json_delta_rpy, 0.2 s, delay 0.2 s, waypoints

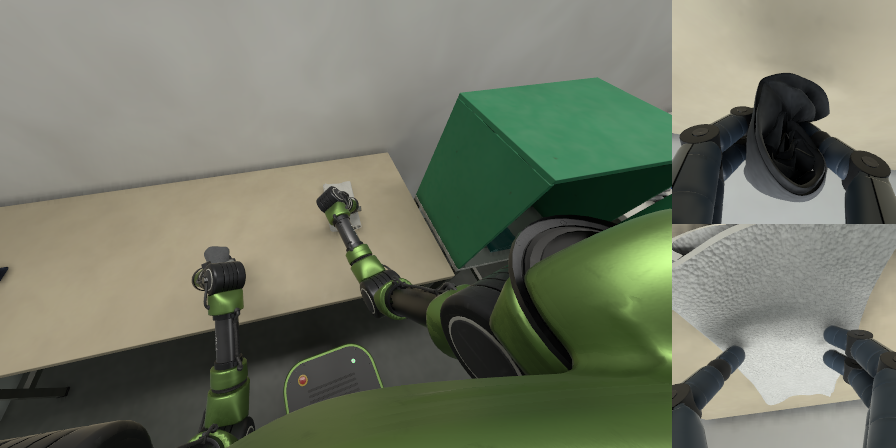R 672 -246 837, 46 -8 -88, 23 97 4, 68, tips 0 -43 146, 12 42 147, -12 42 147. L 511 236 922, 61 -1 -79, -5 100 -5, 14, tips 0 16 145, 12 -15 147, -12 -16 147. Base. Head -18 55. Camera 102 -22 1617, 54 -18 -82, -31 -95 0

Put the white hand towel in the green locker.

{"right": {"position": {"x": 0.4, "y": -0.5, "z": -1.6}, "rotation": {"roll": 0.1, "pitch": -0.3, "yaw": 0.0}, "grip": 0.53, "thumb": {"thumb_x": 0.0, "thumb_y": 1.1, "thumb_z": 0.0}, "index": {"index_x": 0.0, "index_y": 0.6, "index_z": 0.0}, "middle": {"middle_x": 0.0, "middle_y": 0.8, "middle_z": 0.0}}, "left": {"position": {"x": -0.2, "y": -1.0, "z": 0.2}, "rotation": {"roll": 0.1, "pitch": 0.0, "yaw": 0.1}, "grip": 0.00, "thumb": {"thumb_x": 0.0, "thumb_y": -3.6, "thumb_z": -1.2}, "index": {"index_x": 0.0, "index_y": 2.2, "index_z": -0.6}, "middle": {"middle_x": 0.0, "middle_y": 2.5, "middle_z": -0.5}}, "base": {"forward": 0.8, "left": 0.4, "turn_left": 0.0}, "head": {"pan": 0.3, "tilt": -0.2}}
